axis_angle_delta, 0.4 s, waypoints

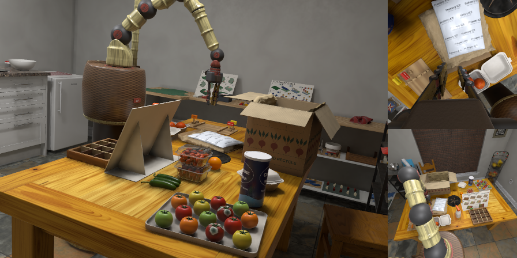R 581 242 1006, 0 -1 -100, -37 -93 1, 30. Base. Camera 1622 -1582 1302, -52 83 -22, 83 55 11

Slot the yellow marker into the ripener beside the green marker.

position: 0.4 14.9 -4.0; rotation: 0.02 0.01 1.00 13.4
base: 0.0 0.0 0.0
